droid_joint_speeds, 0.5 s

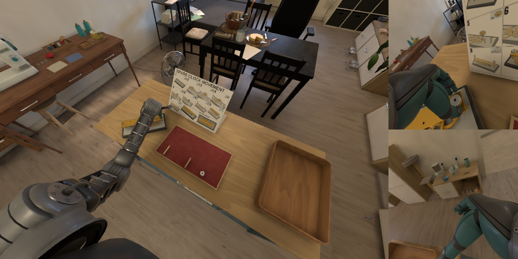R joints -56 10 68 144 54 -58 86, 255 -554 293, 78 25 -57, 9 -95 -29, 96, tips 15 -12 123, 21 106 124, 4 106 125, -13 107 122. L joints 8 22 15 93 -5 -79 44, 516 543 92, 1 -1 -100, -53 -85 0, 32, tips 15 -23 125, 23 -70 125, 7 -71 125, -10 -40 66. Torso joints 417. Base. Head 36 59. Camera 215 40 786, 42 31 -85, 59 -81 0

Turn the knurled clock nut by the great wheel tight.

[0.00, 0.01, 0.00, 0.00, 0.00, 0.00, 0.00, 0.00, 0.000, 0.000, 0.000, 0.000, 0.000, 0.000, 0.000, 0.000, 0.000, 0.000, 0.000, 0.000, -0.02, 0.02, 0.00, 0.01, 0.07, 0.04, -0.07, 0.77, 0.000, -0.010, 0.000, 0.001, 0.010, 0.000, 0.000, 0.008, 0.000, 0.000, 0.000, 0.000, 0.000, 0.000, 0.000, 0.000, 0.00, 0.00]
